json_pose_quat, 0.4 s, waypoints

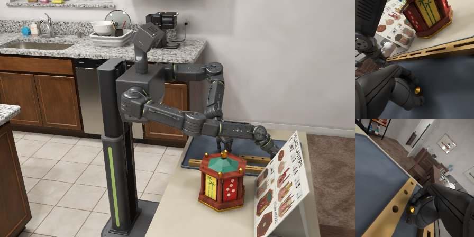R 753 -151 19, 10 0 -99, 99 1 10, 27, tips 13 20 104, 20 59 105, 6 59 105, -8 34 56, -18 32 50. L 481 -87 22, -1 -1 -100, -77 63 0, 27, tips 13 -19 104, 20 -59 105, 5 -59 105, -8 -34 55, -18 -33 50. Base. Camera 682 -1708 979, -23 87 -43, 97 25 -2
{"right": {"position": [0.753, -0.151, 0.019], "rotation": [0.038, 0.702, 0.710, 0.035], "gripper": 0.027, "thumb": [0.013, 0.020, 0.104], "index": [0.020, 0.059, 0.105], "middle": [0.006, 0.059, 0.105], "ring": [-0.008, 0.034, 0.056], "little": [-0.018, 0.032, 0.050]}, "left": {"position": [0.481, -0.087, 0.022], "rotation": [0.004, 0.428, -0.904, 0.001], "gripper": 0.027, "thumb": [0.013, -0.019, 0.104], "index": [0.020, -0.059, 0.105], "middle": [0.005, -0.059, 0.105], "ring": [-0.008, -0.034, 0.055], "little": [-0.018, -0.033, 0.050]}, "base": [0.000, 0.000, 0.000]}

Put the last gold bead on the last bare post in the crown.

{"right": {"position": [0.753, -0.150, 0.017], "rotation": [0.036, 0.702, 0.710, 0.039], "gripper": 0.000, "thumb": [0.013, 0.030, 0.103], "index": [0.019, 0.052, 0.105], "middle": [0.005, 0.051, 0.105], "ring": [-0.008, 0.034, 0.054], "little": [-0.017, 0.032, 0.049]}, "left": {"position": [0.482, -0.087, 0.021], "rotation": [0.000, 0.424, -0.906, 0.002], "gripper": 0.010, "thumb": [0.013, -0.029, 0.103], "index": [0.019, -0.050, 0.105], "middle": [0.005, -0.050, 0.105], "little": [-0.017, -0.033, 0.049]}}
